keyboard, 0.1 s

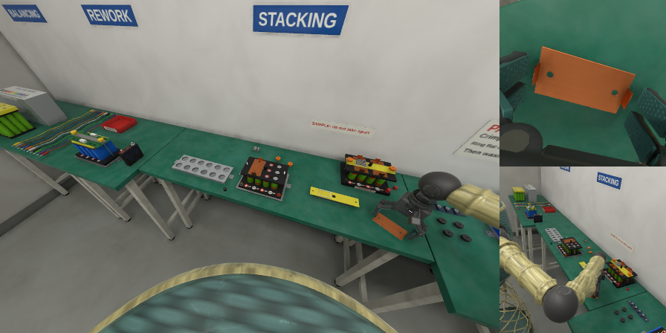R 566 621 316, 1 100 0, -62 0 79, 112. Camera 644, 0 70 71, 100 0 0

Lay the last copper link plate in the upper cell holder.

> f4
